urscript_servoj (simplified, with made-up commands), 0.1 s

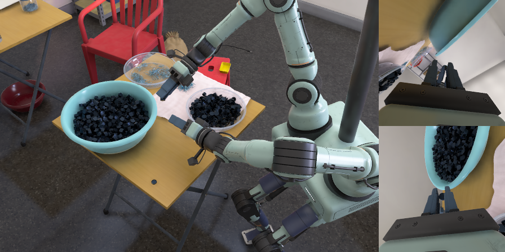R joints 38 -1 5 121 87 37 119, 381 -332 166, 81 29 -51, -35 -46 -81, 17. L joints -11 47 25 113 148 41 101, 363 -235 122, 45 -88 -14, 55 15 82, 24. Torso joints 179. Camera 588 573 975, -22 -65 -72, -95 32 0
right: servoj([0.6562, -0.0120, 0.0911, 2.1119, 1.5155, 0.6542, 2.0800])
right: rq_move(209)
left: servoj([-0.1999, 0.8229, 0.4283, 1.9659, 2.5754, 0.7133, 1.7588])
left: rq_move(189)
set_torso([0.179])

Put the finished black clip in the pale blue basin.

right: servoj([0.6228, 0.0519, 0.1144, 1.9404, 1.3140, 0.5997, 2.1069])
right: rq_move(255)
left: servoj([-0.1157, 0.7637, 0.4444, 2.0338, 2.4968, 0.7196, 1.8038])
